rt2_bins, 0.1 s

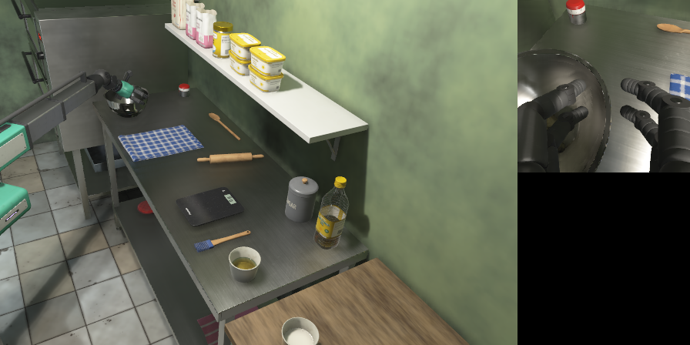R 114 1047 124, 34 71 -61, 90 -43 0, 39, tips 19 -27 147, 18 28 147, -18 28 147, -18 -28 147. Camera 1059 -688 1039, -15 81 -56, 97 24 9

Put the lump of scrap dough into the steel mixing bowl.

0 127 128 127 126 128 128 176 128 128 128 128 128 128 128 128 128 128 128 128
